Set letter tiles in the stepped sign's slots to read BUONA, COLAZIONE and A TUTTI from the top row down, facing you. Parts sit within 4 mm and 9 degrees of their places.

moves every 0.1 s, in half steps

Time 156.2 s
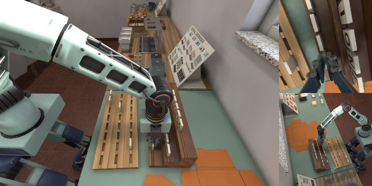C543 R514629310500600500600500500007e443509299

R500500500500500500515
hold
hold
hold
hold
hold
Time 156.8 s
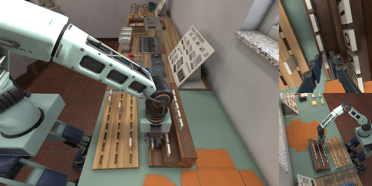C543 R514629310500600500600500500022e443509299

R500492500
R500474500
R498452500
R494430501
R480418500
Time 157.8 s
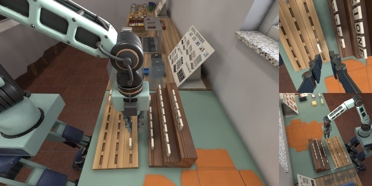C543 R495600310501600500600499500022e418492306

R427476501
R443484502
R463490500
hold
hold
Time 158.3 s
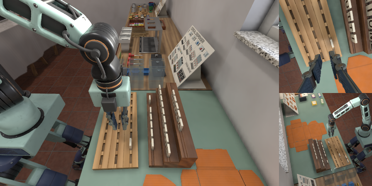C543 R484597310501600500600499500022e405487311

hold
hold
hold
hold
hold
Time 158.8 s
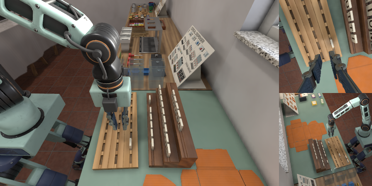C543 R485597310500600500600500500022e406487311

hold
hold
hold
hold
hold
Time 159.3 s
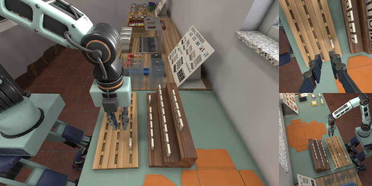C543 R485597310500600500600500500022e406487311

done
